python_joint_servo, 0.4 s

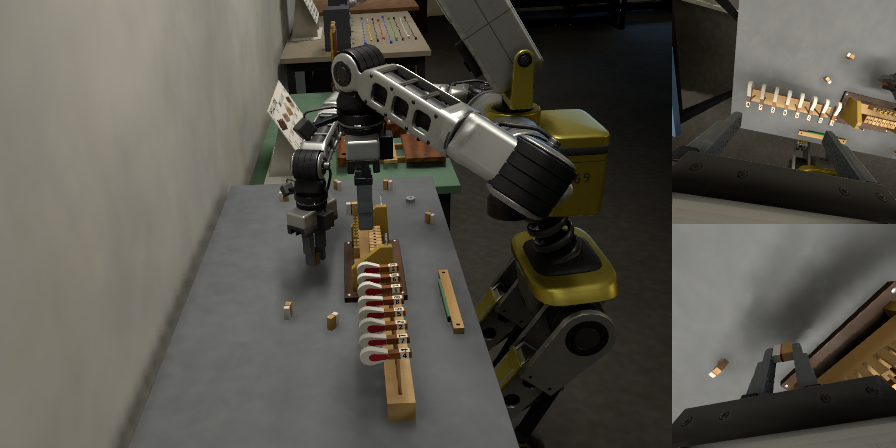R joints 95 15 -103 90 -85 78 -69, 437 -10 848, 1 0 -100, -59 -81 -1, 24. L joints 149 64 -116 111 -57 108 -134, 331 300 1103, 0 0 -100, 0 -100 0, 110. Torso joints 339. Base. Camera 341 1230 1522, 3 -90 -43, -100 -1 -6
right.servo_j([1.664, 0.253, -1.806, 1.579, -1.485, 1.354, -1.203])
right.gripper.move(0.024)
left.servo_j([2.600, 1.125, -2.016, 1.940, -1.001, 1.888, -2.331])
left.gripper.move(0.110)
torso.move(0.339)
base.move(0.000, 0.000, 0.000)

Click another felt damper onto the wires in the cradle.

right.servo_j([1.865, 0.433, -1.744, 1.840, -1.325, 1.454, -0.648])
right.gripper.move(0.012)
